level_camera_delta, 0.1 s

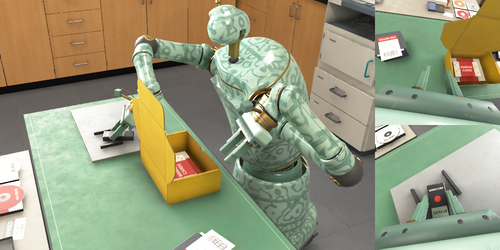R -264 790 1314, -66 75 -3, -5 -1 100, 44. L 109 628 937, -69 72 -13, -19 -1 98, 36. Base. Camera 1582, 0 50 87, 100 0 0

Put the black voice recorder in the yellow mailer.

R500490500500500500492 L500500500 B500500500
